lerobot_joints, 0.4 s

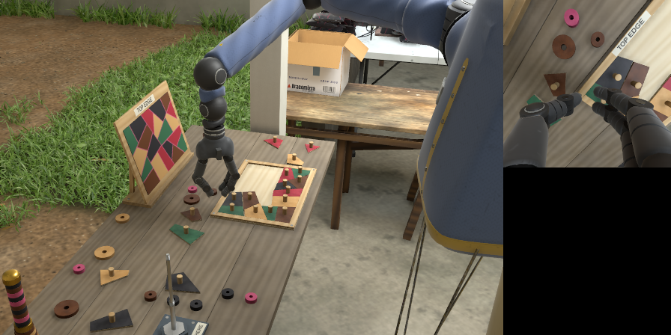R joints 94 48 -116 106 -67 -4 -62, 708 -317 83, 0 0 -100, -88 -48 0, 19, tips 0 -21 177, 15 20 178, -15 20 178. Torso joints 831. Base. Camera 358 1130 966, 15 -87 -48, -99 -17 0
{"j1.pos": 93.6, "j2.pos": 47.6, "j3.pos": -116.2, "j4.pos": 105.7, "j5.pos": -66.8, "j6.pos": -4.0, "j7.pos": -61.9, "grip.pos": 12, "thumb_x.pos": 0.0, "thumb_y.pos": -21.1, "thumb_z.pos": 176.7, "index_x.pos": 15.2, "index_y.pos": 20.3, "index_z.pos": 177.7, "middle_x.pos": -15.2, "middle_y.pos": 20.0, "middle_z.pos": 177.8, "t1.pos": 830.6, "forward.pos": 0.0, "left.pos": 0.0, "turn_left.pos": 0.0}

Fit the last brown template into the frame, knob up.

{"j1.pos": 93.5, "j2.pos": 40.7, "j3.pos": -116.2, "j4.pos": 100.8, "j5.pos": -65.7, "j6.pos": -2.4, "j7.pos": -73.8, "grip.pos": 13, "thumb_x.pos": 0.0, "thumb_y.pos": -21.4, "thumb_z.pos": 176.8, "index_x.pos": 15.2, "index_y.pos": 19.9, "index_z.pos": 178.1, "middle_x.pos": -15.2, "middle_y.pos": 19.5, "middle_z.pos": 177.8, "t1.pos": 833.0, "forward.pos": 0.1, "left.pos": 0.1, "turn_left.pos": 0.0}
